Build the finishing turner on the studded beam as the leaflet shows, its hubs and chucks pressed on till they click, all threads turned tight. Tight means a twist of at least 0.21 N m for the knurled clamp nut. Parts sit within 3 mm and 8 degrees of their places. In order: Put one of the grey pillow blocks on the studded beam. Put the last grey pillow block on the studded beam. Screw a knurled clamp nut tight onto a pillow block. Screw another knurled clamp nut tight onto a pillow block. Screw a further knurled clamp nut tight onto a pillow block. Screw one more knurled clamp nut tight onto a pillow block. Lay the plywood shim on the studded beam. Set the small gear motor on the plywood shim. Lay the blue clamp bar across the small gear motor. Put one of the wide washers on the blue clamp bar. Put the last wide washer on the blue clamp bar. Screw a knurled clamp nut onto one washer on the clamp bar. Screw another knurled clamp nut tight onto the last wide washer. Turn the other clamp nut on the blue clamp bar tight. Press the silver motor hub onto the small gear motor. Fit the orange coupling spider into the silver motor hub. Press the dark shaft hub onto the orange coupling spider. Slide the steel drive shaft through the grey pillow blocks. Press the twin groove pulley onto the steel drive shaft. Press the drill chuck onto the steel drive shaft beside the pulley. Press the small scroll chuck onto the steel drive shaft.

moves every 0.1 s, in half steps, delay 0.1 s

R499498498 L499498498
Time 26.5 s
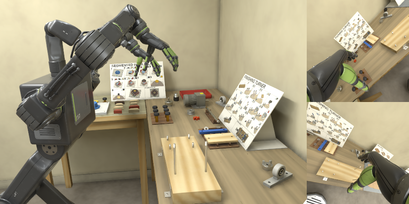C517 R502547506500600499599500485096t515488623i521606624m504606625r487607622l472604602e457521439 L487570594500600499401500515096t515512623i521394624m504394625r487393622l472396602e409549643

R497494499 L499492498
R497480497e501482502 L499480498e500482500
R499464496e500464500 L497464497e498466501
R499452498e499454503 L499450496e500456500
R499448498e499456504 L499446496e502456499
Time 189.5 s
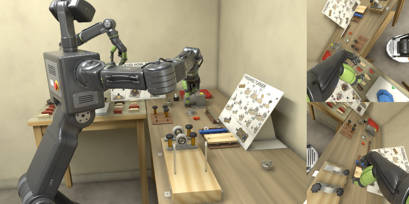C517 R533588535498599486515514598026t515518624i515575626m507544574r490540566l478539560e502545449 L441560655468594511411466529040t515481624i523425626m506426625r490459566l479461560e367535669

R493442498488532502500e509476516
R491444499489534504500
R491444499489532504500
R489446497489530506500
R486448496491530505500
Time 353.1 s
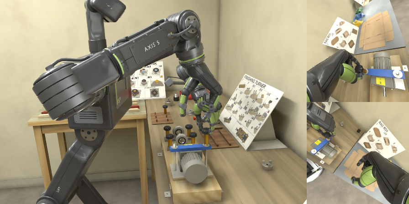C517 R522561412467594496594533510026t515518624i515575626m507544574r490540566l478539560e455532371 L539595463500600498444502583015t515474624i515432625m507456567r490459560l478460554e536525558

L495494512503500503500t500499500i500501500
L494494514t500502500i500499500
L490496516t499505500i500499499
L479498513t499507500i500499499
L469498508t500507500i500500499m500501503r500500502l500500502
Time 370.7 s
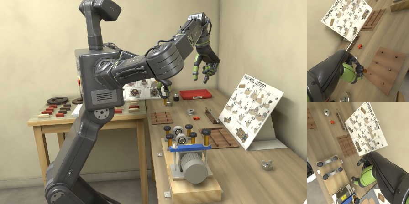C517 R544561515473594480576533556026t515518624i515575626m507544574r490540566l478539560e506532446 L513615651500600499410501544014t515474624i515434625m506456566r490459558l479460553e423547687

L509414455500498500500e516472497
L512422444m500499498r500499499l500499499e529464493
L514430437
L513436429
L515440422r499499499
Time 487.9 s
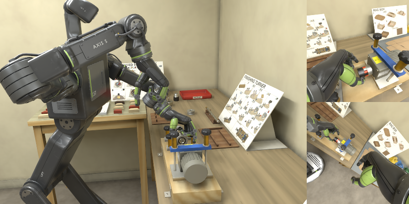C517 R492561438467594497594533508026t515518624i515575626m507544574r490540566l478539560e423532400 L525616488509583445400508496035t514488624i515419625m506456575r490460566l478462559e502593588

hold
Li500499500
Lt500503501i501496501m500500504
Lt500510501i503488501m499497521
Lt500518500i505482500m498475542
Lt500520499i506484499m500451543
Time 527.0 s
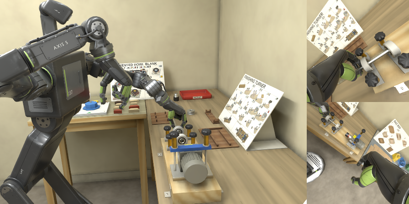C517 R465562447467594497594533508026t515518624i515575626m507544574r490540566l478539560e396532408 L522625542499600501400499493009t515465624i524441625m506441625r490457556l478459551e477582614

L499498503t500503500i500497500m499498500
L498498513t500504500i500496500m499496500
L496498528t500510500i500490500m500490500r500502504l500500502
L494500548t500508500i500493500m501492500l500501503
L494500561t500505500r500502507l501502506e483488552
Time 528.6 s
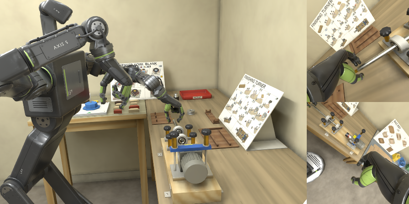C517 R465562447467594497594533508026t515518624i515575626m507544574r490540566l478539560e397532408 L520625570499600501400499493031t515476624i524431625m506430626r490460566l479461559e465578639

Lt500495500i500504501m500506500
Lt500495500i500504501m500506500
Lt500496500i500505500m500506500
Lt500495500i500507500m500506500
Lt500495500i500507499m500501499
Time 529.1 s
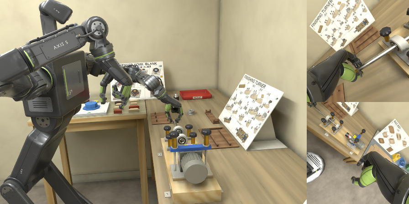C517 R465562447467594497594533508026t515518624i515575626m507544574r490540566l478539560e397532408 L520625570499600501400499492015t515468625i524437626m506439626r490460566l479461559e465578639

Lt500496499i500502499m500503498
Lt501489496i499504498m499506497r500500498l500500498
Lt502483494i498507497m499510496r500500497
Lt502483494i498508497r500500497l501500497
L498498494i498509497m500510496r500500497
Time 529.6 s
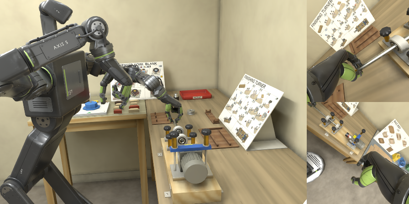C517 R465562447467594497594533508026t515518624i515575626m507544574r490540566l478539560e397532408 L520625570499600501400499492010t515466624i524441625m506441626r490460563l479461557e465578638

L499498484r500500497l501500498
L500498473r500500497l500500498
L501498464i499508497r500500497l500500498
L499498458e523502466
L499498458t502483494r500499497l500499498
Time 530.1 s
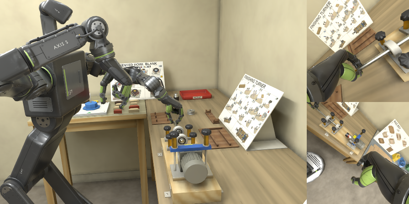C517 R465561447467594497594533508026t515518624i515575626m507544574r490540566l478539560e397532408 L520625563499600501400499492010t515466624i523441625m507441626r490460559l479461554e468579634

L500498460
L501498462
L499498463r499499499l500499499
L499498463
L501498470
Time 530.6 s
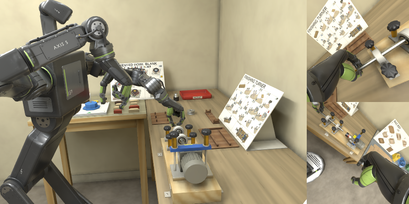C517 R465562447467594497594533508026t515518624i515575626m507544574r490540566l478539560e397532408 L521625553499600501400499493010t515466624i523441625m507441626r490459557l479459552e473580625

L500498479r500498499l500499499
hold
hold
L498500501
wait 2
L497500499
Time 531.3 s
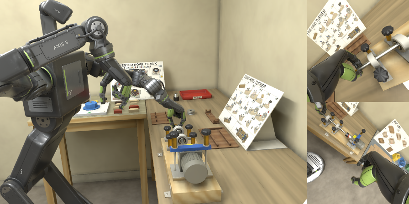C517 R465561447467594497594533508026t515518624i515575626m507544574r490540566l478539560e397532408 L521625549499600501400499492010t515466624i523441625m507441626r490457556l478458551e475581620

L498500494
L500500492
L499498490
L499498490
L499500490
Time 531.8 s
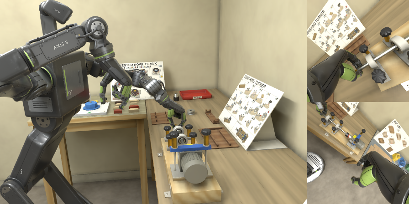C517 R465562447467594497594533508026t515518624i515575626m507544574r490540566l478539560e397532408 L521625547499600501400499492010t515466624i523441625m507441626r490457556l478458551e476582618

L499500490
L497500490
L498500492
L499500490
L499500490
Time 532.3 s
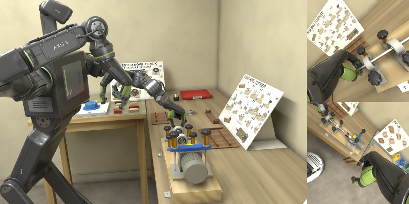C517 R465562447467594497594533508026t515518624i515575626m507544574r490540566l478539560e397532408 L521625544499600501400499492010t515466624i523441625m507441626r490457556l478458551e476582616

L499500490
L498500492
L498500494
L499500496
hold
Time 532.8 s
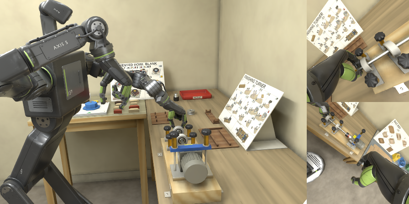C517 R465562447467594497594533508026t515518624i515575626m507544574r490540566l478539560e397532408 L522625542499600501400499492010t515466624i523441625m507441626r490457556l478458551e477582614

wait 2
L499498503t501491498i500504499m499505498
Lt501500500i500501500m500501500
Lt500502500i500498500m500498500
L499498503t500504500i499496500m500496500
Lt500510500i500489500m500488500r500501502l500501501
Lm500490500r500503503l501503503
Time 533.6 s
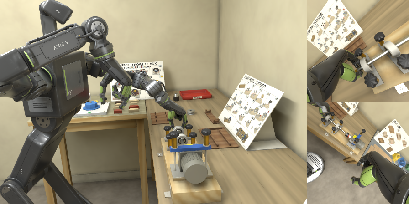C517 R465562447467594497594533508026t515518624i515575626m507544574r490540566l478539560e397532408 L522625541498600501400499493017t515470625i523438625m507438626r490457556l478458551e477582613

L499494503t500506500i500494500r500501505l500501504
L499490503r500501503l500501503
L499474503m500500499r500500502l501501505
L499462503r500499504e510478497
L499460503r500500504l501500504
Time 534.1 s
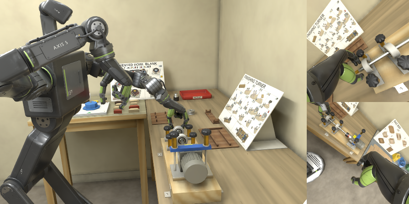C517 R465562447467594497594533508026t515518624i515575626m507544574r490540566l478539560e396532408 L522621541499600501400499493033t515477625i523430625m507429625r490459561l479461557e477581613

L499468503t500499500r500500502l500500502
L498482501r500500502
Lr500501501
L499498503r500501501
Lr500501501
hold
Lt500504500i500495501m499504498
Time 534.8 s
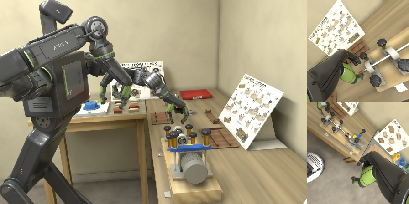C517 R465562447467594497594533508026t515518624i515575626m507544574r490540566l478539560e396532408 L522616541499600501400499493032t515476625i523430625m507429625r490460566l479461560e479578613

Lt500515502i498483502m498516487
Lt500526500i496472500m499524471
Lt500529498i495472497m501521457
Lt501521497i494483496m501511469
Lm501503484
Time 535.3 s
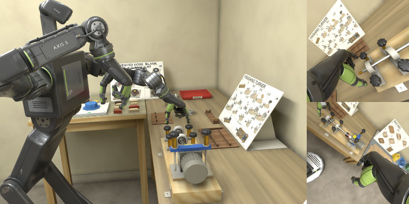C517 R465562447467594497594533508026t515518624i515575626m507544574r490540566l478539560e396532408 L522616541499600501400499493067t515508624i518396625m506457581r490460566l479461560e479578613

Lt500504499m500501494
Li499499500m500499496
Lm500499497
hold
L499498504t500495501i500510502
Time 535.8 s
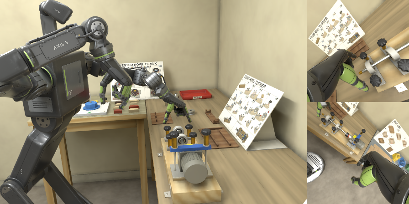C517 R465562447467594497594533508026t515518624i515575626m507544574r490540566l478539560e396532408 L522616541499600501400499493072t515512623i515394624m506457575r490460566l479461560e479578613

L502494514502500499500t500488502i500512502
L506490527504500501500t500486501i500514501
L512488551508500500500t500488500i500511500
L518488570513500500500t500490500i500504500
L521490581515500502500t500495500i500504500
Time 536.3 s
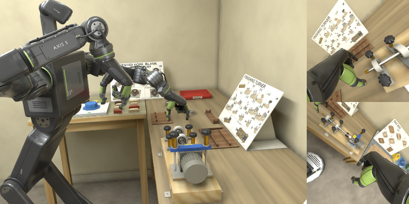C517 R465562447467594497594533508026t515518624i515575626m507544574r490540566l478539560e396532408 L524615549499600506400499493047t515496625i515412626m506457574r490460566l479461560e478577617

L523494587517500501500e488476543
L524496589519500500500t500494500i500508500m500500498r500500498l500500499
L525498593521500502500t500498500i500502500m500500499r500499500l501500500
L525500593521500502500t500491500i500508500m500500498r500499498l500500499
L524500591519500500500t500502500i500497500m500500501r500500501l500500501
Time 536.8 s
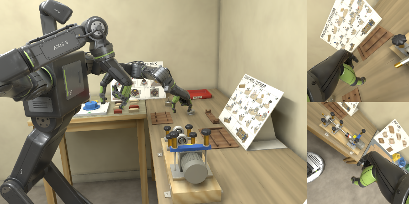C517 R465562447467594497594533508026t515518624i515575626m507544574r490540566l478539560e396532408 L532614577497597525400499492036t515488625i515419626m506456573r490459565l479461559e473571631

L525502593519500500500
L526504595521500502500
L523504593521500502500e484484528
L523506593521500500500
L526508595521500500500
